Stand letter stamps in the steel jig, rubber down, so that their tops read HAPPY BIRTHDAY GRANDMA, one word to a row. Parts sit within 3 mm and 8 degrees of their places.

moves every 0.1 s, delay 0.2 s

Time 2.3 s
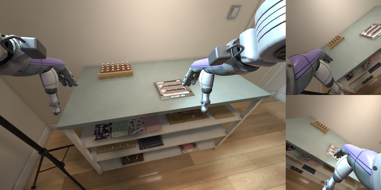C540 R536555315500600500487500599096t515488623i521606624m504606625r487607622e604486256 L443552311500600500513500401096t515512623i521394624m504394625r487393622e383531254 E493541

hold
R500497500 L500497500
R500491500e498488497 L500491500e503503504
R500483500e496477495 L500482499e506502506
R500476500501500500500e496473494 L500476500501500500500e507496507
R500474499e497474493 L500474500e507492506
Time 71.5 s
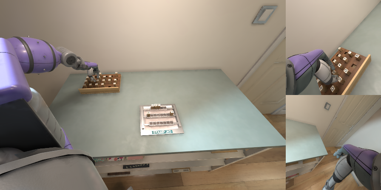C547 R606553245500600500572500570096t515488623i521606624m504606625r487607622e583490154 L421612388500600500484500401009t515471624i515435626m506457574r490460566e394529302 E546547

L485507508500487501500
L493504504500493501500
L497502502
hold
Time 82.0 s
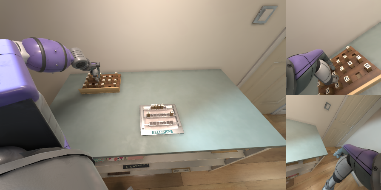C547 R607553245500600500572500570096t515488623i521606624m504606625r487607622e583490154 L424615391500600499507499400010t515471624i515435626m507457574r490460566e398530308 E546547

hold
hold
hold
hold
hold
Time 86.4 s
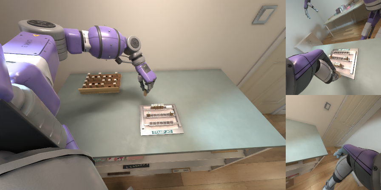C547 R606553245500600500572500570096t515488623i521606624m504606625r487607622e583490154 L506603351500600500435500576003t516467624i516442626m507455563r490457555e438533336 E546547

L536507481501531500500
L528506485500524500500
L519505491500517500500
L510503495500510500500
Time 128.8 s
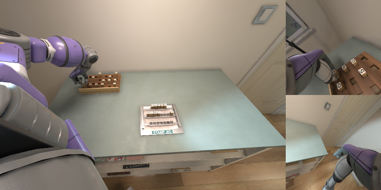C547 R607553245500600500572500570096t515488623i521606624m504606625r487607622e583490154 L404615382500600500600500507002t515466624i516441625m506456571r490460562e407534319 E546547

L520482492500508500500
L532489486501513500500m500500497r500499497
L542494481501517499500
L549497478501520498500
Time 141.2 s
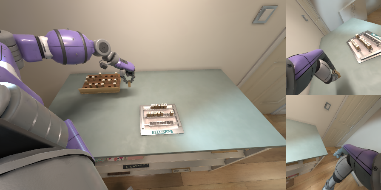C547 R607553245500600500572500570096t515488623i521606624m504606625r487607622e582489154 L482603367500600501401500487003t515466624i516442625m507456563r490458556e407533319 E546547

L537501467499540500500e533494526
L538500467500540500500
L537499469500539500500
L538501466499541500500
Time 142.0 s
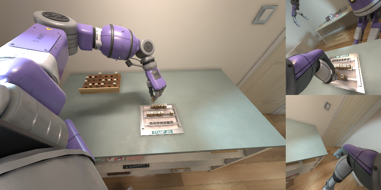C547 R606553245500600500572500570096t515488623i521606624m504606625r487607622e582489154 L513604340500600500447500585002t515466624i516442625m507456563r490458556e437530336 E546547

L522507480500524500500e540504503
L515504487500516500500e525501500
L508502492500509500500
L504501497500504500500
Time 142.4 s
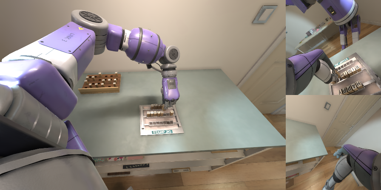C547 R607553245500600500572500570096t515488623i521606624m504606625r487607622e582489154 L525607330500600500490500600002t515466624i516442625m507456563r490458556e461531339 E546547

hold
hold
L500500500
hold
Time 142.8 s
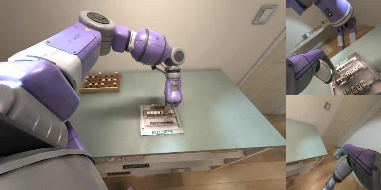C547 R607553245500600500572500570096t515488623i521606624m504606625r487607622e583490154 L526607329500600500494500600002t515466624i516442625m507456563r490458556e463531339 E546547

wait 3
L500503502500499500500
L500506503500498500500
L500511503
L500515502
L500516500t502492498r499499499
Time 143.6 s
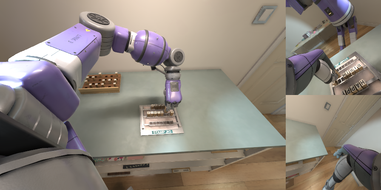C547 R607553245500600500572500570096t515488623i521606624m504606625r487607622e583490154 L526608329500600500492500600002t515466624i516442625m507456563r490458556e463532339 E546547

L499514500
L499512500
L500510500
L501509500
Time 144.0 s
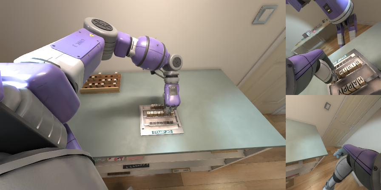C547 R607553245500600500572500570096t515488623i521606624m504606625r487607622e582490154 L526615330500600500492500600003t515466624i516442625m507455563r489457556e465536339 E546547

L500509500
L500507500e503500500
L500504500
L500502500
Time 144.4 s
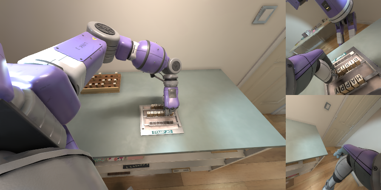C547 R607553245500600500572500570096t515488623i521606624m504606625r487607622e582490154 L526619330500600500492500600003t515467624i516442625m507456563r489457556e466538339 E546547

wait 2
Lt501494498i501506498
Lt500498499i500502499
Lt500501500i500499500
Lt500501500
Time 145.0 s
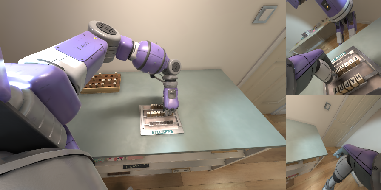C547 R606553245500600500572500570096t515488623i521606624m504606625r487607622e582489154 L526620330500600500492500600003t515467624i516442625m507456563r489457556e466537339 E546547

Lt500502500i500498500
Lt500502500i499497500
Lt500503500i499496500
Lt500502500i499496500m500500502r500501502
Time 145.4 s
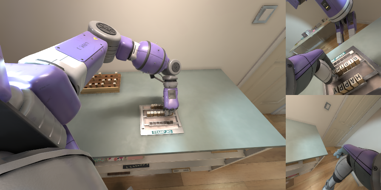C547 R606553245500600500572500570096t515488623i521606624m504606625r487607622e582489154 L526620330500600500492500600006t515469624i516440625m507456563r489457556e466537339 E546547

Lt500501500m500501505r500501505
Lm500501504
L500498500m499501507r501501505
L500488500r501501505
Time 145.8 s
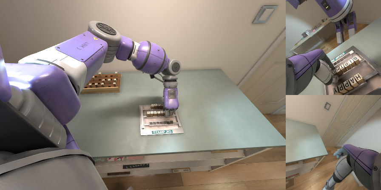C547 R606553245500600500572500570096t515488623i521606624m504606625r487607622e582489154 L526620330500600500492500600010t515471624i515436625m507457567r489458560e466537339 E546547

L499477501500499500500m499500505
L494477505500493500500r500501503
L487482510500486500500m500499502r500501502
L479489516500478500500e463491499
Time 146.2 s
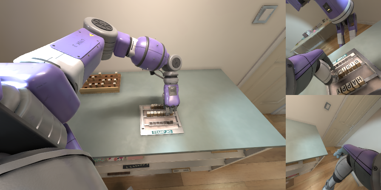C547 R606553245500600500572500570096t515488623i521606624m504606625r487607622e582489154 L526613330500600500490500600010t515471624i515435625m506457572r490459564e464535339 E546547

L472493520500471500500e454493496
L468496524500466499500e446496491
L464498527500462499500e442500486
L463499528499461500500e446500482
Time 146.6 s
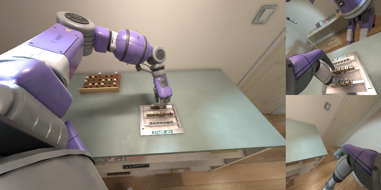C547 R607553245500600500572500570096t515488623i521606624m504606625r487607622e582490154 L514609339500600501448500586010t515471624i515435625m506456574r490460566e442531337 E546547

L462500529499459500500
L463500529500460500500
L462501528500461500500
L462500528500460500500
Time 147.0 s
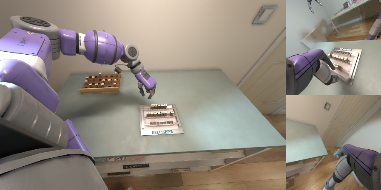C547 R607553245500600500572500570096t515488623i521606624m504606625r487607622e583490154 L498609351500600500409500542010t515471624i515435625m506456574r490460566e420532328 E546547

L464500527500461500500
L464500528500461501500e473504475
L463500528500461501500e477505477
L463500527501461500500
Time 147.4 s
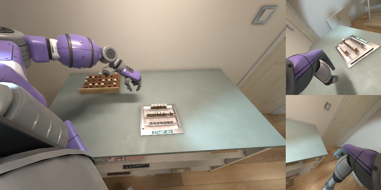C547 R607553245500600500572500570096t515488623i521606624m504606625r487607622e583490154 L481609364500600499402500483010t515471624i515435625m506456574r490460566e406533317 E546547

L463500528501460500500
L463500528500460500500
L463501529500459500500e494500492
Re501502500 L463503528500460500500e497503496
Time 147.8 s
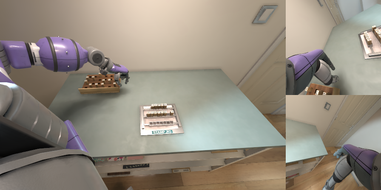C547 R606553245500600500572500570096t515488623i521606624m504606625r487607622e582489154 L465609376500600500428500431010t515471624i515435625m506456574r490460566e399533310 E546547

L463506529500460500500e502504500
L466509527500463501500
L470512524500467501500
L478511517500476501500
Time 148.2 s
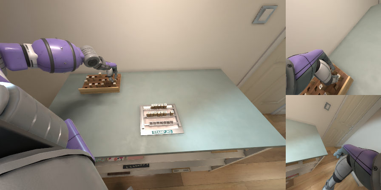C547 R607553245500600500572500570096t515488623i521606624m504606625r487607622e583490154 L449611388501600500478500402010t515471624i515435625m506456574r490460566e399535310 E546547

L485508511500483501500
L492505507501490501500
L497503503500496501500
L498501501
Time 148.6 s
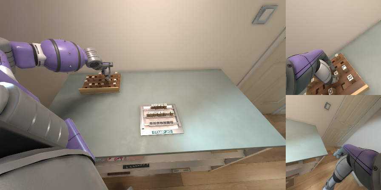C547 R607553245500600500572500570096t515488623i521606624m504606625r487607622e583490154 L442615393501600500506500400010t515471624i515435625m506456574r490460566e402534314 E546547

L499500500500499500500
hold
hold
hold
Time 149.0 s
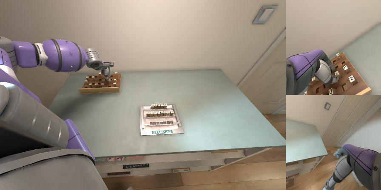C547 R607553245500600500572500570096t515488623i521606624m504606625r487607622e583490154 L441615393500600500507500400010t515471624i515435625m506456574r490460566e403534314 E546547

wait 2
L501506501
L502511501
L501511501
L500509500t500498500i500503500
L500506500t500496500i501505500
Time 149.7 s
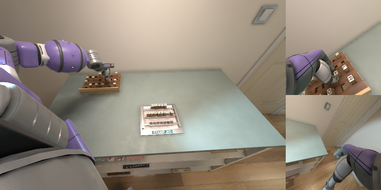C547 R607553245500600500572500570096t515488623i521606624m504606625r487607622e583490154 L442618394500600500507500400010t515471624i515435625m506456574r490460566e404534316 E546547

Lt500496500i501505500
Lt500496500i501504500
Lt500496500i500503500
Lt500498500i500504499
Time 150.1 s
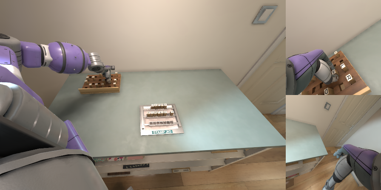C547 R607553245500600500572500570096t515488623i521606624m504606625r487607622e583490154 L442620394500600500507500400005t515468624i516439626m506456574r490460566e405534316 E546547

Lt501494498i501508497m500500498r500500498
Lt501493498i502509497m500500497r500500497
L500498500t501491497i502509497m500500497
L500492500i501508498m500500497r500500497
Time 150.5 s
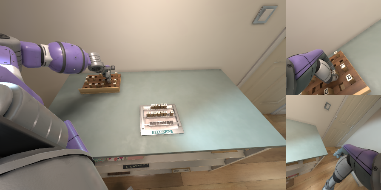C547 R607553245500600500572500570096t515488623i521606624m504606625r487607622e583490154 L442620394500600500507500400003t515467624i516442625m506456573r490460565e405534316 E546547

L500484500m500500497r500500497
L500475500m500500497
L501470499500502500500i501509497m500500497r500500497
L506474495500507500500
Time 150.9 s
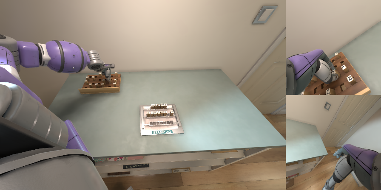C547 R607553245500600500572500570096t515488623i521606624m504606625r487607622e583490154 L442615394500600500507500400002t515466624i516442626m506456569r490460561e403534314 E546547

L513482490500514500500m500500497r500499497
L522488484500522500500
L529493479500529500500e494501492
L534496475500535500500m500500497r500499499e496502495
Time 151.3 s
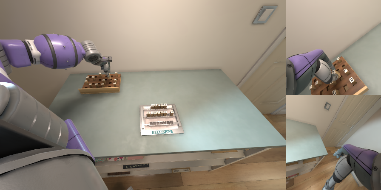C547 R607553245500600500572500570096t515488623i521606624m504606625r487607622e583490154 L445606392500600500496500400002t515466624i516442625m506456567r490459558e400534310 E546547

L537498473499539500500e499501499
L539499471499541500500
L539500471500540499500m500499499r499499499
L539501471500540499500
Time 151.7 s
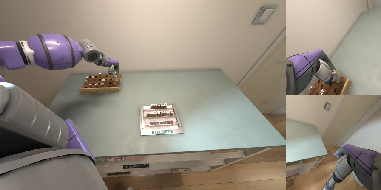C547 R607553245500600500572500570096t515488623i521606624m504606625r487607622e583490154 L461603380499600500442500418002t515466624i516442625m506456563r490458557e398534309 E546547

L540501471499541500500
L541500471499541500500
L540500472499540499500
L540500471500541499500
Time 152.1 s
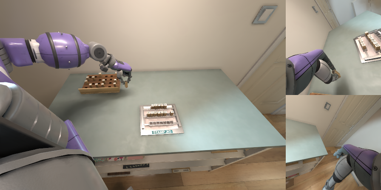C547 R607553245500600500572500570096t515488623i521606624m504606625r487607622e583490154 L478603367499600500406499465003t515466624i516442625m507455562r489457556e404533315 E546547

L539501471500541500500
L538500472500540500500
L539500471499540500500e543495528
L539500472500540500500
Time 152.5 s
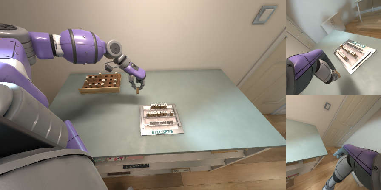C547 R607553245500600500572500570096t515488623i521606624m504606625r487607622e583490154 L495603355500600500403500526003t515466624i516442625m507455562r489457556e417532326 E546547

L540500472500541500500
L538503472500539500500
L538504472500539500500e559500515
L535506473500536500500e558501510
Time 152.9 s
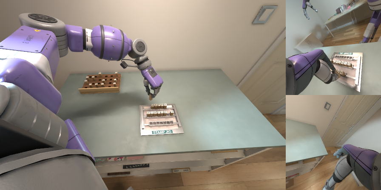C547 R606553245500600500572500570096t515488623i521606624m504606625r487607622e583490154 L512603342500600500435500576003t515466624i516442625m507455562r489457556e439531337 E546547

L531506477500531500500e554504505
L524506482500524500500
L516505488500517500500
L508503494500509500500
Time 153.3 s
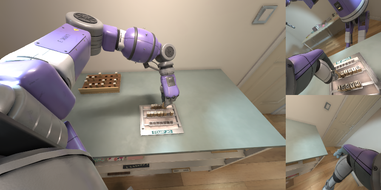C547 R607553245500600500572500570096t515488623i521606624m504606625r487607622e583490154 L527606331500600500481500598003t515466624i516442625m507455562r489457556e462532339 E546547

L504501497500504500500
hold
hold
hold
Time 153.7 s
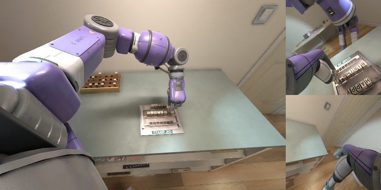C547 R607553245500600500572500570096t515488623i521606624m504606625r487607622e583490154 L530607329500600500494500600003t515466624i516442625m507455562r489457556e466533339 E546547

hold
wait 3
L500503502500499500500
L500506504
L500511503500499500500
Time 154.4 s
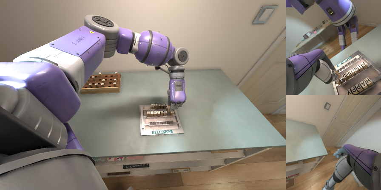C547 R607553245500600500572500570096t515488623i521606624m504606625r487607622e583490154 L530607329500600500493500600003t515466624i516442625m507455562r489457556e466534339 E546547

L500514502
L500516501
L500515500
L500512500e504503499
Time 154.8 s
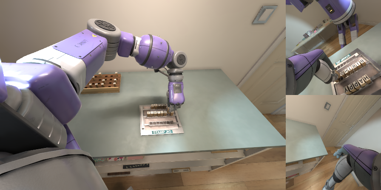C547 R607553245500600500572500570096t515488623i521606624m504606625r487607622e583490154 L530612330500600500492500600003t515466624i516442625m507455562r489457556e467536339 E546547

L500510500
L500509500
L500509500
L500506500
